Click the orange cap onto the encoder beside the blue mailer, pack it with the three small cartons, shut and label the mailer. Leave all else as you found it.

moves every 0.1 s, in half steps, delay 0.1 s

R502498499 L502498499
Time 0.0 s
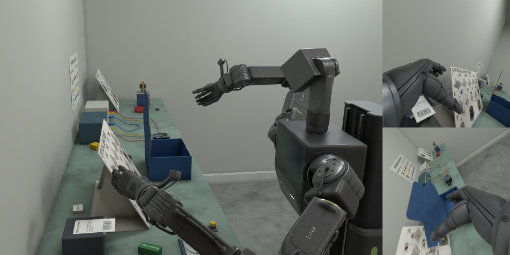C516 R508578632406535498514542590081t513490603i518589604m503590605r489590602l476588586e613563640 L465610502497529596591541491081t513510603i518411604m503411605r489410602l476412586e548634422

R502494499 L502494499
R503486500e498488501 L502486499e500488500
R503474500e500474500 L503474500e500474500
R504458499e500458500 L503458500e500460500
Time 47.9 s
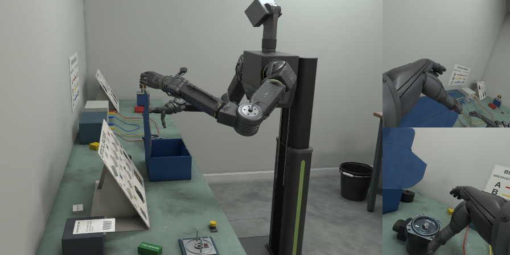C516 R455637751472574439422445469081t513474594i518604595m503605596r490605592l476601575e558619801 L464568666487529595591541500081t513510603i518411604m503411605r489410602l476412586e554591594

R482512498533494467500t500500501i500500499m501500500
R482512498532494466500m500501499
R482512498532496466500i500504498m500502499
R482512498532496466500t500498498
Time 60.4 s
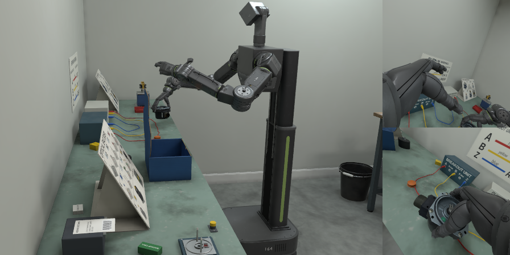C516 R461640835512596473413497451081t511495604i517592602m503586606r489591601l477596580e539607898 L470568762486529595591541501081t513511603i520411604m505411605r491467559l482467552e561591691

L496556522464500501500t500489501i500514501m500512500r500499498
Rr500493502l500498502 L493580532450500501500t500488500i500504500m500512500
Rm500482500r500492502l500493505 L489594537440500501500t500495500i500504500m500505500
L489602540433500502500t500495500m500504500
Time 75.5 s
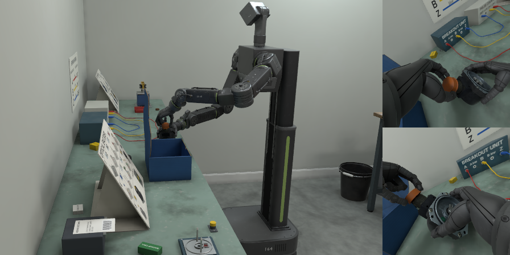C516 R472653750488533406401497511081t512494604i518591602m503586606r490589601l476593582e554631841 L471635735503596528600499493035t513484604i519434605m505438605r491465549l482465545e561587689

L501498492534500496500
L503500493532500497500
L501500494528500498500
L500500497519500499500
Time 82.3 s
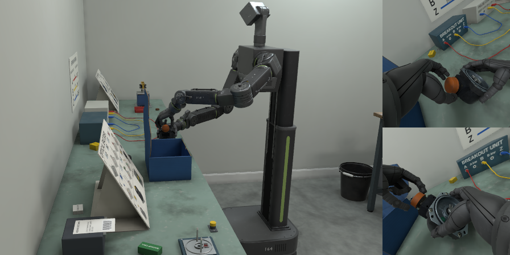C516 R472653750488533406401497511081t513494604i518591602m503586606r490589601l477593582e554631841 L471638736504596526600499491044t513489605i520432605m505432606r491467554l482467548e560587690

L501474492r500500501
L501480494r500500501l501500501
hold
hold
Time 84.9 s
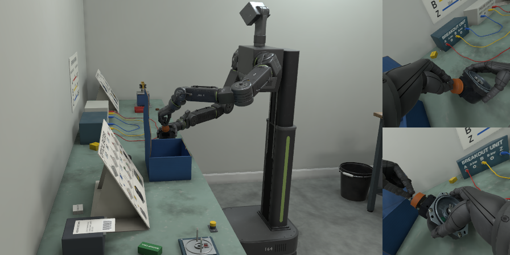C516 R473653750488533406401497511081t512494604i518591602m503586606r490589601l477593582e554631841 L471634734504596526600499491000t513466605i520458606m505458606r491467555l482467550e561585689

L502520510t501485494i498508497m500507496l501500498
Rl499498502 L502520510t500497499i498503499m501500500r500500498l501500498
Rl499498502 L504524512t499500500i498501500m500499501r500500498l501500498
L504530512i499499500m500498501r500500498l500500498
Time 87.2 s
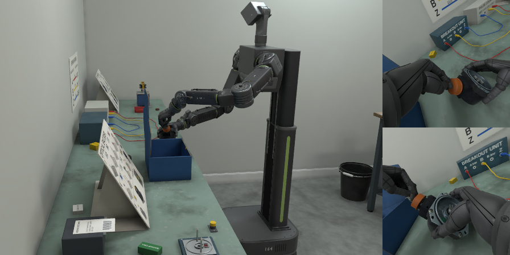C516 R473652751488533406401495511081t511493604i518590602m503586606r490590602l476591583e553631841 L471638736502596527600500492000t512456600i517468600m505462603r491463547l482465543e560588690

hold
L505530511
L503518508
L502504503
Rt501525502i499489503r499491503l502498501 L502492499
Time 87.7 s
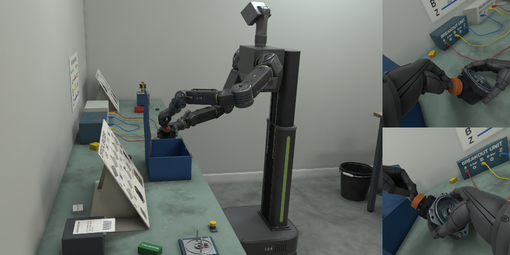C516 R473652751488533406401495511081t511493604i518590602m503586606r490590602l476591583e553631841 L471638736503596527600499492000t512456600i517468600m505462603r491463547l482465543e560587690

L504480495
L504474495
Rr500493502 L504476495t507470476i496513492
Rt495525501r501493502l502499501 L503486498
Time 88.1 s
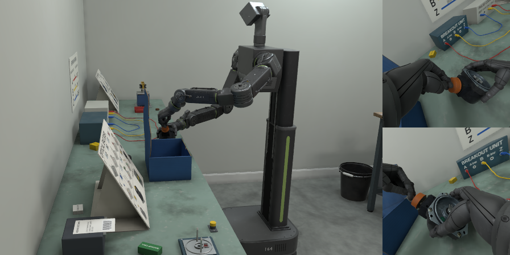C516 R472653750488533406401496511081t516494604i517590602m503585607r489589602l476591583e553631841 L471636735504596526600498491000t513455600i518466601m505462603r491463547l482465543e560586689

hold
hold
Rt494524501m502483500r500492502l503496503 Lt506473480i496512492m498515489r500500499l500499499
Lt504479487i498508494m498512492r500499498l500499498
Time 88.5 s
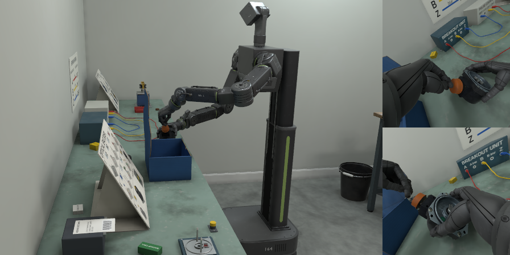C516 R472653750488533407401496511081t515495604i517591602m503586607r489590602l476592583e554631841 L471634735504596526600498491000t513455600i518466602m505462603r491463547l482465543e561586689

Rt493524501l503494503 Lt502486493i499504496m499508495
Lt501490496i501502498m499506497
Lt499500500i504494502m499498500r500501501l500501501
Rt492525501i500488503r501493502l504495503 Lt497520504i507479505m499482503r500501503l501502505
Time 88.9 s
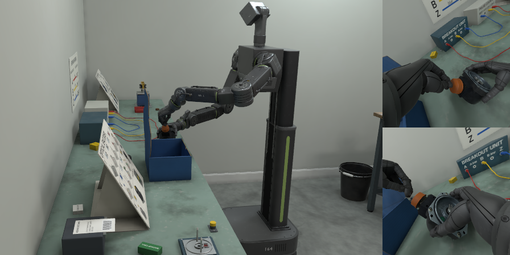C516 R473653750488534407401497511081t515494604i517591602m503585607r489589602l476591583e554631841 L471634734504596526600498491000t513454601i518465601m505461604r491463546l481464541e561586689

Lt495532504i505470504m498473503r500502506l501503506
Lt496534505i504473503m499474503
Rt491526501i500489503 Lt498524501i501483500m499483500
Lt500512500i499493500m500493499r500500502l500500501
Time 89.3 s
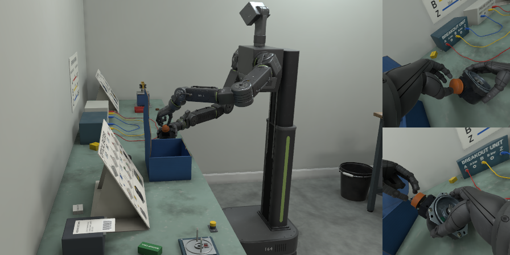C516 R473653750488533406401497511081t514494604i517590602m503585607r489589602l476591584e554631841 L471634734504596526600498491028t510479605i525439605m504437607r491465551l482467547e561586689

Li497497500m501498499l500500501
Lt501502500i497499500r500500502l501500501
Lt501500500i497499500l501500501
Lt502500500r500500502l501500501
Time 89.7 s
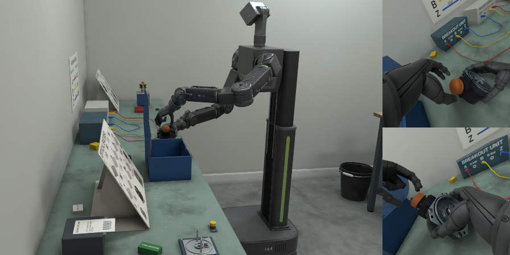C516 R473653750488533406401497511081t512493604i518590602m504585607r490589602l476591583e554631841 L471634734504596526600498491047t510490605i522432605m504431606r491465553l482467548e561586689

L502504503l500500502
L502508506e497500502
L502516510t501500500i499500500m501500499r500501501e493502505
Rt492526501l505496502 L502518513
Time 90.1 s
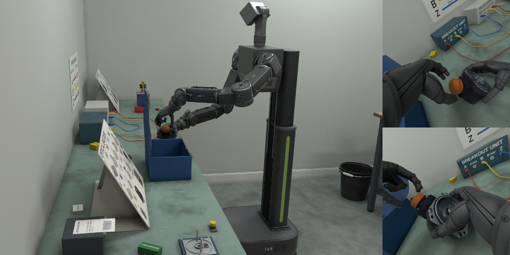C516 R473653750488533406401497511081t512493604i518590602m504585607r490589602l476591583e554631841 L471635735504596526600498491047t512490605i521431605m505431606r491465555l482467550e561586689

L502520513
L502520513
L504518512
L502514510
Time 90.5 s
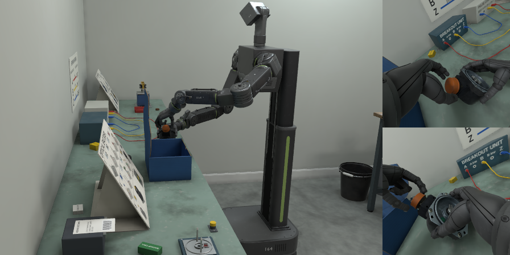C516 R473653750488533406401497511081t512493604i518590602m504585607r490589602l477592583e554631841 L471639736504596526600498491047t512490605i520431605m506431605r491466555l482467550e560587690

hold
L501504504
hold
hold
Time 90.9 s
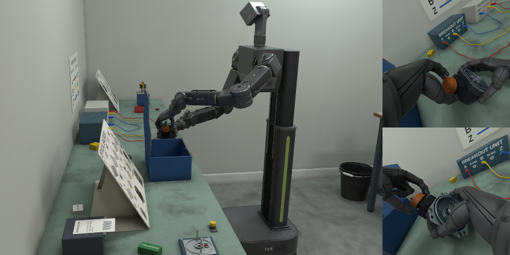C516 R473653750488533406401497511081t512493604i518590602m504585607r490589602l477592583e554631841 L471640737504596526600498491047t512490605i520431605m506431605r491466555l482467550e560588690

hold
Lt500498500i500503500m500503500
Lt500495500i500505500m500505500
Li500505500
Lt500496500i500505500m500505500
Lt500496500i500505500m500505500
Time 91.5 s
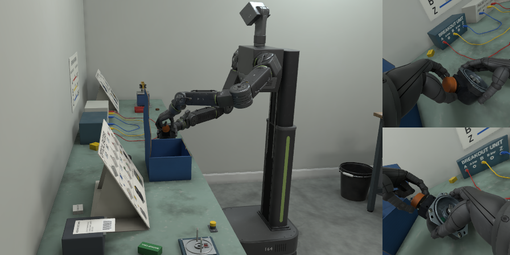C516 R473653750488533406401497511081t512493604i518590602m504585607r490589602l477592583e554631841 L471640737504596526600498491039t513487605i520435605m506435605r491466555l482467550e560588691

Lt500495500i500505500m500505500
Lt500498500i500501500m500501500
Lt500495499i500501499m500501499r500500499l500500499
Rt493526501m500484500r501493502l504495503 Lr500500497l501500498
L501496502t500493499i500504500m500503500
Lt500494499m500504500l501500498
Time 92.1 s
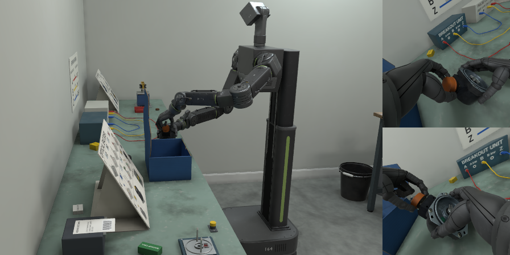C516 R473653750488533406401497511081t512493604i518590602m504585607r490589602l477591583e554631841 L471640737504596526600498491035t513485605i520437605m506437605r491466554l482467549e560588691

L502492499
L502492499r500499498l500499499
L500492497
L500492497
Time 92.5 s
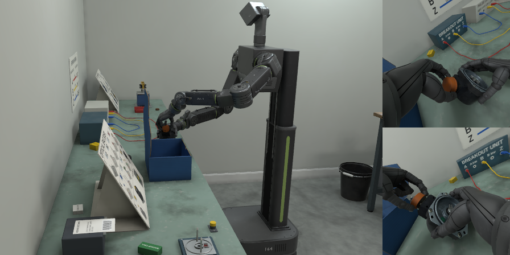C516 R472653750488533406401497511081t512493604i518590602m504585607r490590602l477591583e554631841 L471640737504596526600498491034t513485605i520438606m506438606r492466552l482467547e560588690

L502492499
hold
L503494500
hold
hold
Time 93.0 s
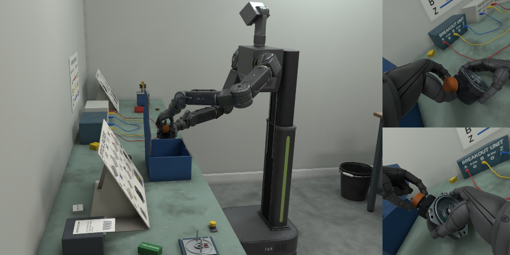C516 R472653750488533406401497511081t512493604i518590602m504585607r490590602l477591583e554631840 L471639737504596526600498491034t513485605i521438606m506438606r492465551l482466547e560587690

L503494500t500497500i499502500m500502500
L502492499t499500500i499500500m500501500
L501480492t500501500i500499500m500499500
Rt494526501r500494502l504496502 L502466482t500502500i500498500m500498500
L500450468t500502500i501498500m500497500
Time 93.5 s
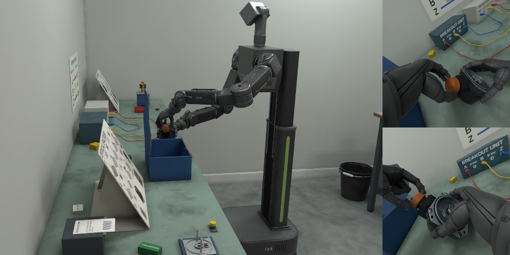C516 R472653750488533406401496511081t512493604i518590602m504585607r490590602l477591583e554631841 L471638736504596526600499491036t513486605i520437606m506437606r492465551l482466547e560587690

L499442457t500504500i500494500m500495500r500500501l500500501
L503444437t500506499i500492499m500493499r500500502
R501496502 L510454420t500504500i499494499l500501502
R501484502e493498505 L517470395r500500502l500501502
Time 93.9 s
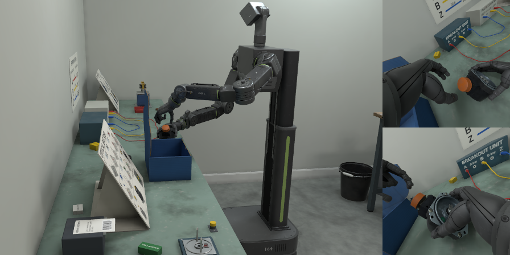C516 R472653750488533406401497511081t512494604i518590602m504586607r490590602l477592583e554631841 L471629728504596526600499491047t513491604i520430606m506431606r492465552l482466548e562583687

R503468500t495525501m500483500r500494502l503496502e490496510 L525484378l500500501
R502454499506500501500e485494513 L528492368m499500500r500500502l500500501
R502446496514498502500t498525502i499491503l503498501 L530496365
R501452492527494503500 L530496362i500501500
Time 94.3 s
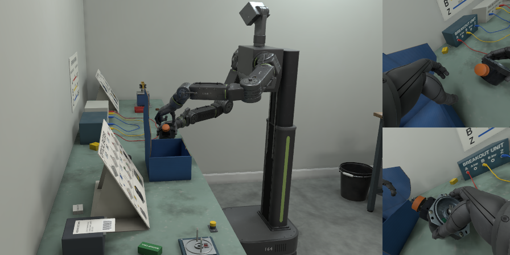C516 R472649750488535407401496511081t510494604i518590602m502586607r490592601l477593582e553631842 L474627708504596526600499491050t513492605i520429605m505429605r492465554l482467550e569580682

R502460486537492504500 L530498365r500501501
R500466483542490505500 L525498375
R502470482547488504500t500525502l502497502 L523498396
R502470482548488506500 L517498430
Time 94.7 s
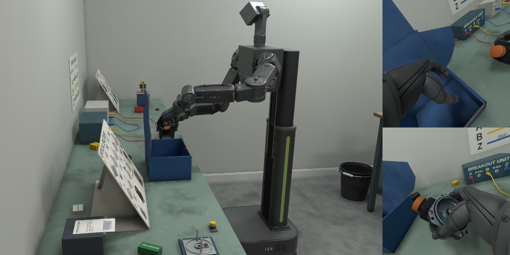C516 R472643747491553416400493506081t510493603i517590602m502586607r490592602l477593582e547628843 L478627686504596527600499491050t513492605i520430605m505429605r492466556l482467550e573579680

R503470481548488506500
R503472481548488506500
R504472478549488505500e437450469
R504472478549488505500e426436471
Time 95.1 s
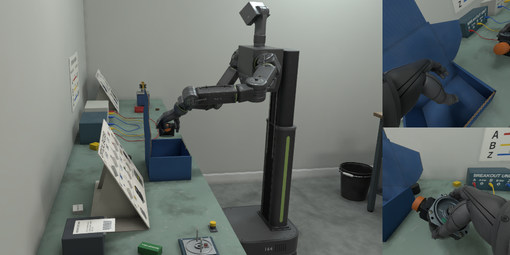C516 R473640744495573432401490497081t511493604i517590602m502585607r490591602l477593582e539623839 L480627679504596527600499491050t513492605i520430605m505429605r492466556l482467550e574578680

R501472477549488505500t500525502m503483500r499493502l501497502e419424471
R501472480549490505500e421414467 Le496494501
R501472480548490506500e430408459
R503474483545490505500e443412457
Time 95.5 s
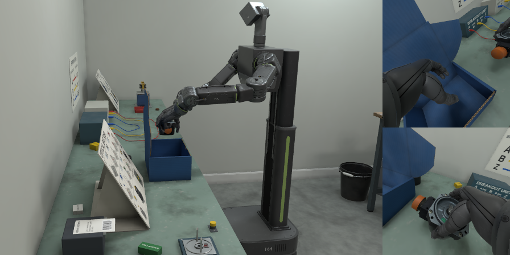C516 R473637740496589455401490487081t512493604i517590602m502585607r489591602l477592582e527612835 L480627679504596526600498491050t513492605i520430605m505429605r492466556l482467550e574578680

R502478486538492505500t499525502r500495502l501496502e458422456
R501482492527494503500e474444469
hold
Rr500493502l501497502
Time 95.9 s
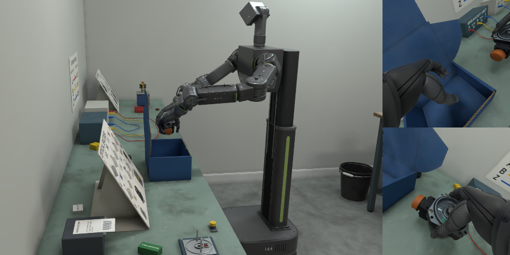C516 R473635738496596473402490481081t513493604i517590602m503585607r489591602l476591583e520600829 L480627679504596526600498491050t513492605i520430605m505429605r492466556l482467550e574577679

hold
hold
hold
R502472503t496526501i499491502r500494502l502497502e488482501
R502448503e477462502
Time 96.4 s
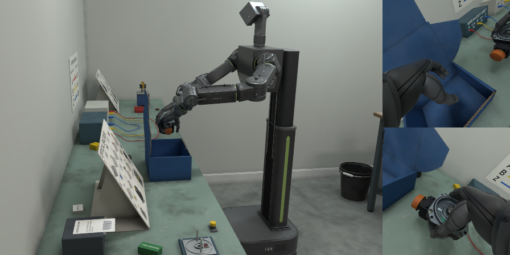C516 R473635738496597475402491481081t513493604i517590602m503585607r489590602l476591584e519598828 L480627679504596526600498491050t513492605i520430605m505429605r492466556l482467550e574577679

R502428503e466442504
R502424503l502495503e465432505
R502442503e474446501
R502464503e486466500
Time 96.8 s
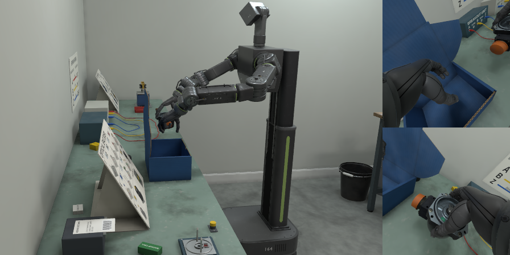C516 R473626738496597475402491481081t514495604i517591602m503586607r489591602l476591583e515591829 L480627679504596526600498491050t513492605i520430605m505429605r492466556l482467550e574578679

Rt494524501i500490503r501493502l503495503e494484499
hold
hold
Rl503493504
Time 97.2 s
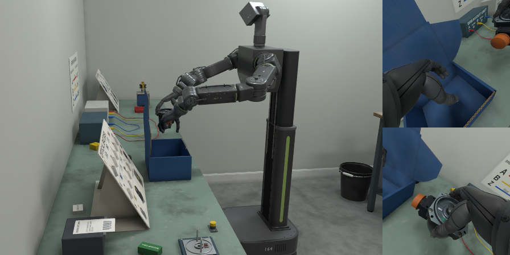C516 R473622738496597475402491481081t513494604i517591602m503586607r489591602l476591583e513587829 L480627679504596526600498491050t513492605i520430605m505429605r492466556l482467550e574578679

hold
hold
R502494506t493525501l504494503
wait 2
Rt493525501l503496502
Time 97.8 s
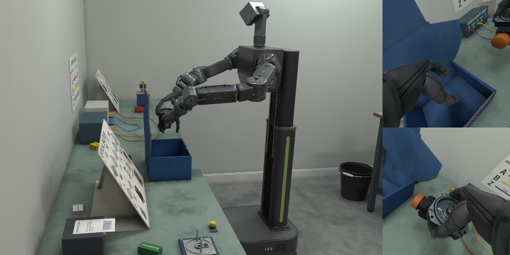C516 R473622738496597475402491481081t513494604i518590602m503586607r490591602l476591584e513587830 L480627679504596526600498491050t513492605i520430605m505429605r492466556l482467550e574578679

hold
hold
B501503502
B502511508
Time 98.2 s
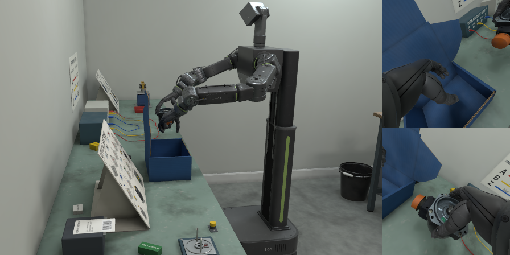C516 R473622738496597475402491481081t511494604i518590602m503586607r490591602l476591583e512587830 L480627679504596526600498491050t513492605i520430605m505429605r492466556l482467550e574578679

Ri499491502l503497502 B504522516
B505533525
Rl503495503 B507543532
Rl503492505 B508549537
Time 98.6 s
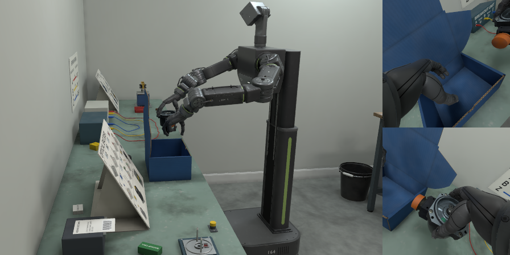C516 R477622721497597474404491475081t511494604i518590602m503586607r490591602l476592583e512587816 L487626662502597526600498497050t513492605i520430605m505429605r492466556l482467550e580578669

B508552539
B508553539
B508551538
B507546535
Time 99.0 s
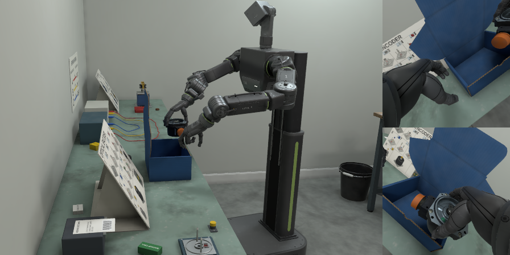C516 R489622682500597475407491464081t511494604i518590602m503586607r490591602l476591584e512587783 L506627624499596527600498509050t513492605i520430605m505429605r492466556l482467550e597578645

Rt496525501 B506539529
B505530522
B503518514
R500494510
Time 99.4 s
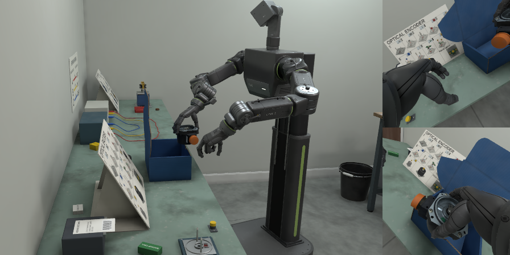C516 R501622656502597475410491457081t512494604i518590602m503586607r490591602l476591584e515587757 L522627601497596527599499517050t513492605i520430605m505429605r492466556l482467550e612577627

hold
hold
hold
Ri498491502r500494502l505494503
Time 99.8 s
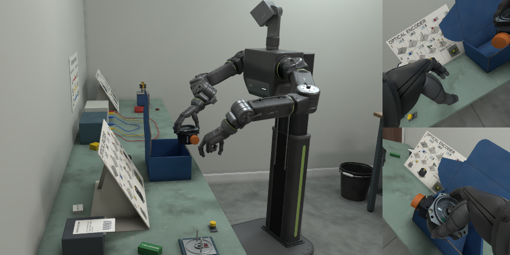C516 R500622657503597474411491456081t512494604i518590602m503586607r490591602l476591584e515587755 L522626602497597526599498517050t513492605i520430605m505429605r492466556l482467550e614577625

hold
hold
hold
hold
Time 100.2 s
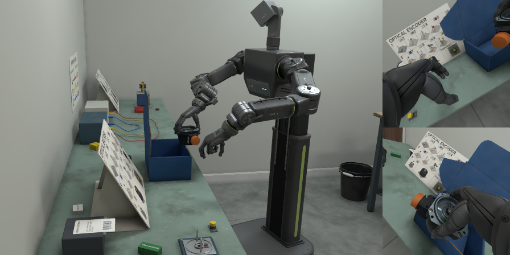C516 R501622656502597475411491456081t512494604i517590602m504586607r489591602l476591584e516587754 L523627600497596527598498517050t513492605i520430605m505429605r492466556l482467550e614578625

hold
hold
hold
hold
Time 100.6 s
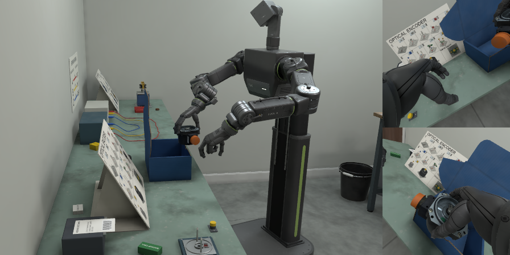C516 R501622656502597475411491456081t512494604i517590602m504586607r489591602l476591584e516587755 L523627601497596526598498517050t513492605i520430605m505429605r492466556l482467550e614578625

hold
hold
hold
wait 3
R482498520502506499500e489484508
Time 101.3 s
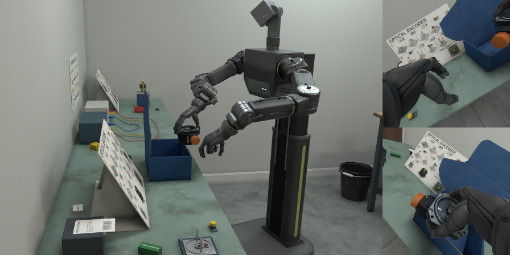C516 R501622656502597475411491456081t512494604i517590602m504586607r489591602l476591584e516587755 L523627601497596526598498517050t513492605i520430605m505429605r492466556l482467550e614578625

R460500537503512498500e479480519
R435502557504518495500e471478532
R417504570505522494500e466472538
R409504576507526493500e468472542
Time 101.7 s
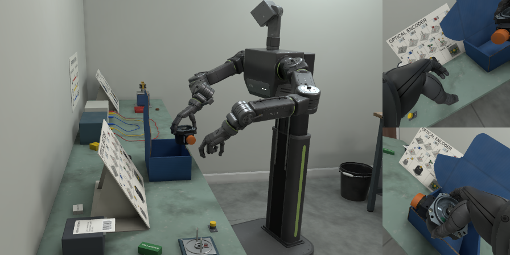C516 R496623660502597476408493461081t512494604i517590602m504586607r489590602l476591584e513585757 L523627601497596526598498517050t513492605i520430605m505429605r492466556l482467550e614578625

R408506578507526493500e471476539
R415504571507524493500
R429504562505520494500
R454500542505514497500
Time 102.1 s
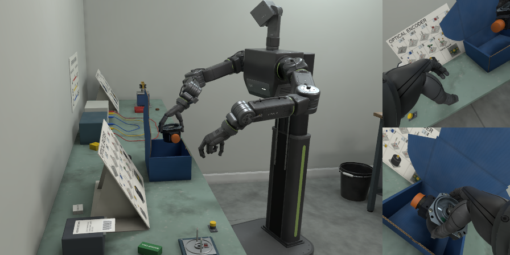C516 R481625672504598479404498474081t512494604i517590602m504586607r489590602l476591584e508582765 L523627601497596526598498517050t513492605i520430605m505429605r492466556l482467550e614578625

R476496524502508499500
hold
Rt493525501i499491503m501483499r500495501l506494503
hold
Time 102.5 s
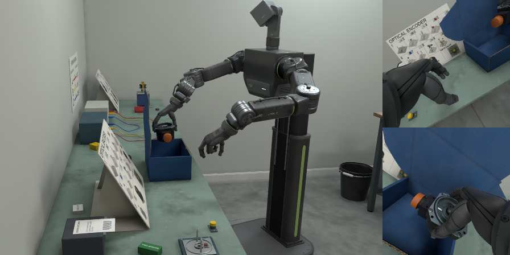C516 R475625677504598480402500480081t512494604i517590602m504586607r489590602l476591584e507581767 L523627601497596526598498517050t513492605i520430605m505429605r492466556l482467550e614578625

hold
R503516505
R503536505
R505562504
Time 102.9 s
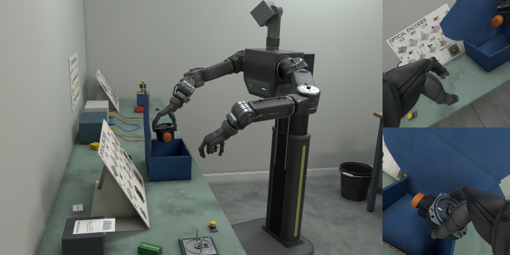C516 R475626677504598480402500480081t511494604i517590602m503586607r489590602l478590584e507582767 L523627601497596526598498517050t513492605i520430605m505429605r492466556l482467550e614578625

R504576502t495525501l502495503
R505584504
R505586504e521536485
R505580504e521532485
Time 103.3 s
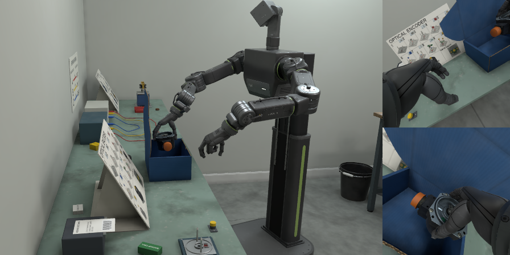C516 R475638677504598480402500480081t511494604i517591602m503586607r489590602l479590584e510587766 L523627601497596526598498517050t513492605i520430605m505429605r492466556l482467550e614578625

R505570504e520528483
R503554505i501490502m501482499l501496503e519524485
R503542505e515518487
R502530503e514512488
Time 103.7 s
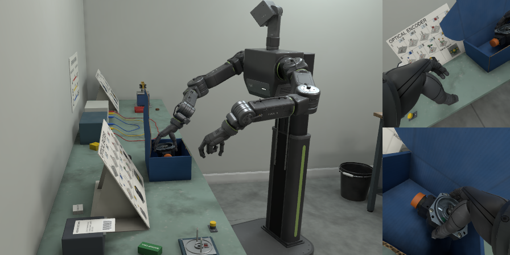C516 R475651677504598480402500480081t511494604i517590602m503586607r489590602l478590584e513592764 L523627601497596526598498517050t513492605i520430605m505429605r492466556l482467550e614578625

R502522503e509510489
Rt496525501i500491503l500495503e507506493
hold
hold
